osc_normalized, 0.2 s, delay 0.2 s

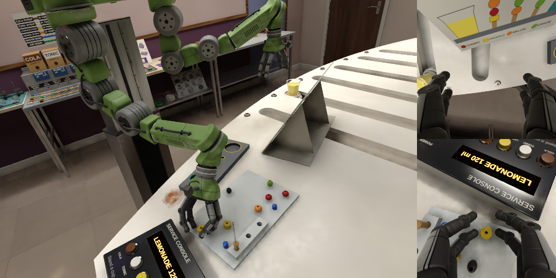R 540 -314 35, 6 -54 -84, -99 -12 0, 32, tips 19 -24 146, 18 24 146, -18 24 146, -18 -24 146. L 448 442 241, 0 0 -100, -28 -96 0, 126, tips 18 74 147, 18 -74 147, -18 -74 147, -18 74 147. Base. Camera 881 -604 595, -55 65 -52, 80 58 -14

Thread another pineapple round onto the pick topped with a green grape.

[0.001, 0.003, -0.009, 0.000, 0.000, 0.000, 0.64, 0.000, 0.022, 0.000, 0.000, -0.013, 0.000, 0.000, -0.023, 0.000, 0.000, 0.013, 0.000, 0.000, 0.000, 0.000, 0.000, 0.000, 0.000, -1.00, 0.000, 0.000, 0.000, 0.000, 0.000, 0.000, 0.000, 0.000, 0.000, 0.000, 0.000, 0.000, 0.000, 0.000, 0.000]
